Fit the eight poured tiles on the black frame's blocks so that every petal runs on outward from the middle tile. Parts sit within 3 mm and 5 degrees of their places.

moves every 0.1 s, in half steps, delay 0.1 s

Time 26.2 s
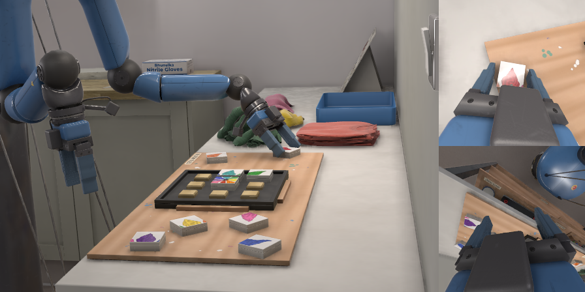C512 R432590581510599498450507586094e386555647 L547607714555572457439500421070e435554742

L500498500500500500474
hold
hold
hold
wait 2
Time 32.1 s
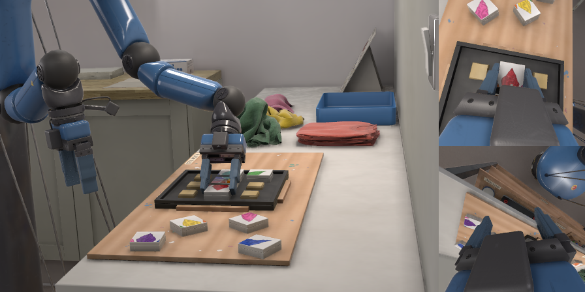C512 R432590581510599498450507586094e386555647 L498604614485572432402500521053e451541707

hold
hold
R501500497498498501476 L500496500
R506500494492490503500 L500488500
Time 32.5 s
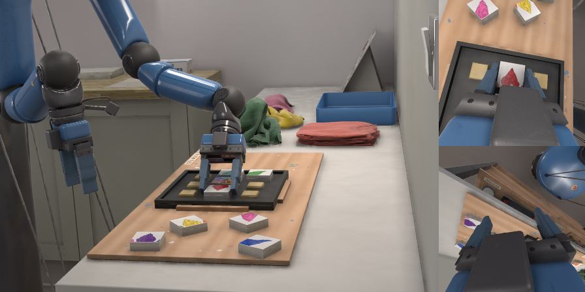C512 R432590581510599497450507586094e386555647 L498604614485572432402500521058e451541707

R515502487485484505500 L498478501
R524506477481478506500 L498466501
R530508471477474508500 L497462505500498500500
R537508466476472510500 L492472513500490500500
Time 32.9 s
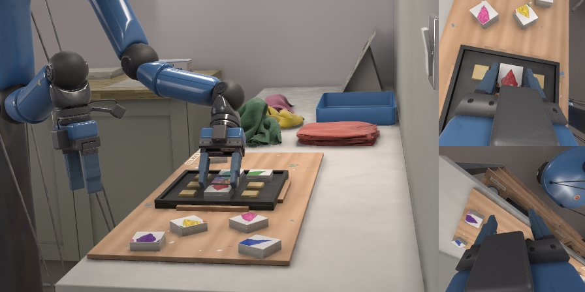C512 R436591577507599487438515577070e386555645 L498598614486572432402500521058e449542709

R540508463476472510500 L484482528500482500512
R540506463477474512500 L472488549500478500500
R539506464477474514500 L461488568500474500500
R540506463477474514500 L453490579500472500500
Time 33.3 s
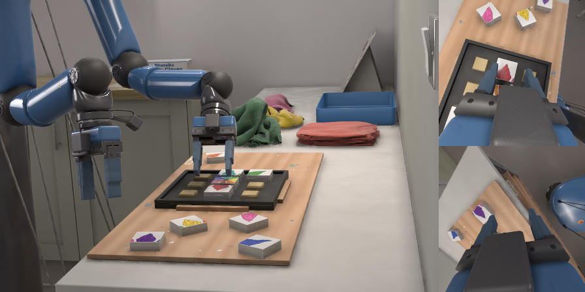C512 R445593569502595470422520559070e389556640 L493594622495572431400500507059e437551721

R539508466480476515500 L450492584500472500500
R541508465478476518500 L449494587500472500500
R540506463478476518500 L449496587500472500500
R540506463479476520500 L449498589500472500500
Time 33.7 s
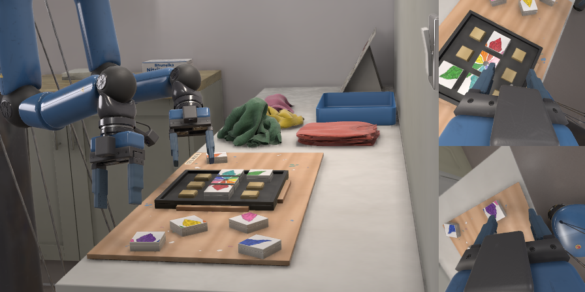C512 R455595561498589455410518539070e395556635 L482592641511572432401501485070e417556740

R539506464479478520500 L451498588498472501500
R535506467480478522500 L449498587498472501500
R531504473482480521500 L449498587500472500500
R525502479485484518500 L449498589500472500500
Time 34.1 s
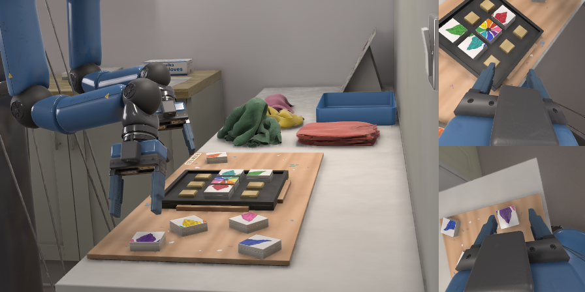C512 R463596553493580441403507521070e401555631 L471592661525572435407500464070e400553759

R516500486487490513500 L451496586500472500500
R508500493494494506500 L453496581500472500500
R501500497 L460498570500474500500
L471500552500478500500
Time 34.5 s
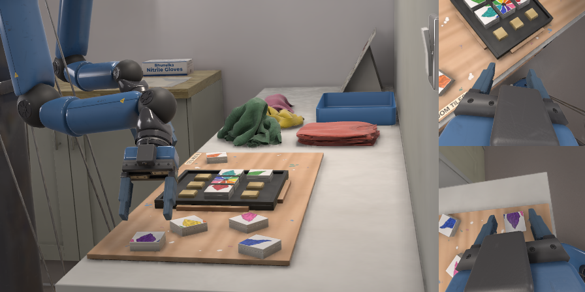C512 R466596550491575434401500514070e403555631 L460591679538572442417500445070e388544778

R500500500500500500500 L482498534500484500500
L491500518
hold
L500500500500498500500
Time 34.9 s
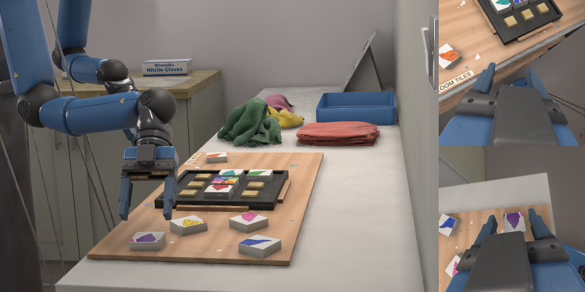C512 R466596550491575434401500514070e403555631 L457591686544572446422500437070e388541785

hold
hold
R497516499
R497534499
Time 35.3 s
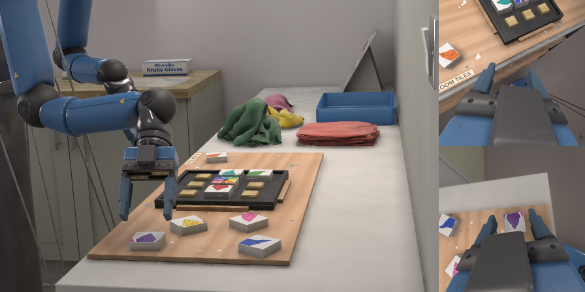C512 R466597550491575434401500514070e403555631 L457591686544572446423500437070e389541785

R499540498 L500500500
R499538498
R500530500
R501520502
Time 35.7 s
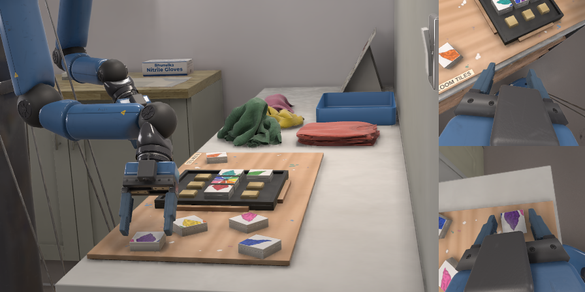C512 R466606550491575435401500514070e403555630 L457591686544572446423500437070e389541785

R500510500
R500502500
hold
R500498500500500500474
hold
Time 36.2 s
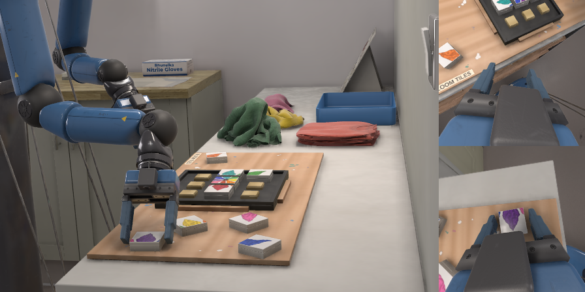C512 R466607550491575434401500514070e404555630 L457591686544572446423500437070e389541785

hold
hold
hold
hold
hold
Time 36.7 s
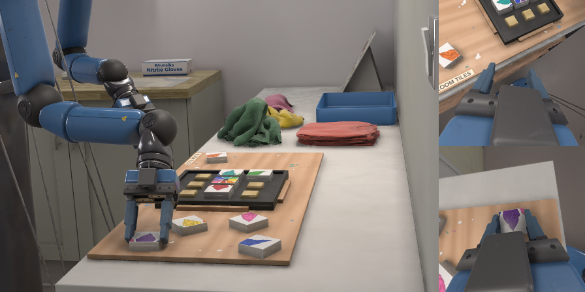C512 R466607550491575434401500514053e403555630 L457591686544572446423500437070e389541785

hold
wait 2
R500492500
R500480500
R500466500
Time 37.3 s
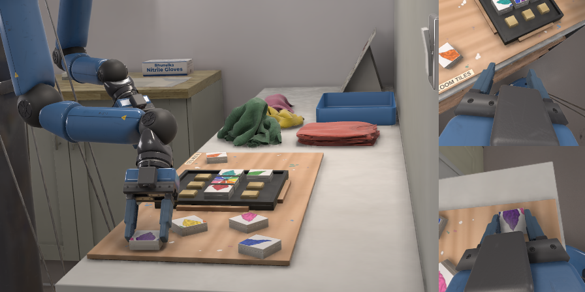C512 R466605550491575434401500514053e403555630 L457591686544572446423500437070e389541785

R501460502500498500500
R503464509500490500500
R508472523498480501500
R511478540498472501500
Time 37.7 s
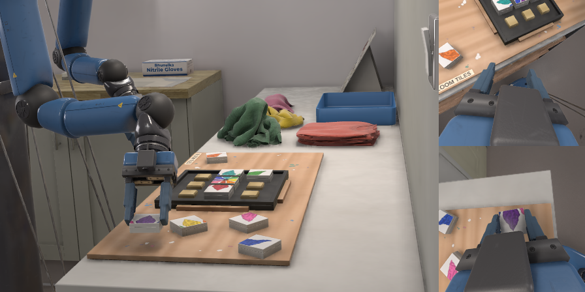C512 R467598552496575434400500506053e400556632 L457591686544572446423500437070e389541785

R517480558500466500500
R521486569500462500500
R521492575500462500500
R522498579500462500500
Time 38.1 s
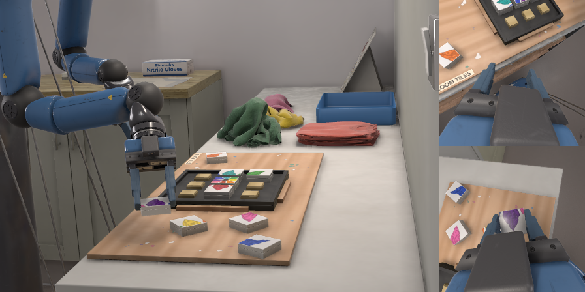C512 R471594567514575435402500478053e390556638 L457591686544572446423500437070e389541785

R523502581500462500500
R523502581502462499500
R523502581502464499500
R523504581500464500500
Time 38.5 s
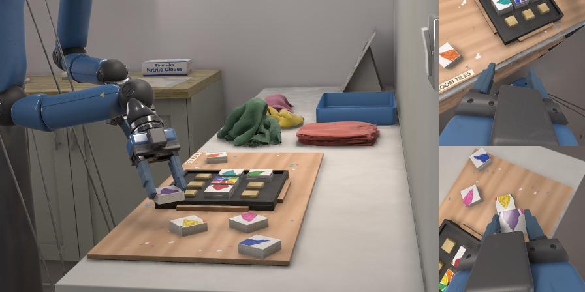C512 R476595585532575442412500452053e380555641 L457591686544572446423500437070e389541785

R521504582500462500500
R521504582502462499500
R522504583502462499500
R522504583502462499500
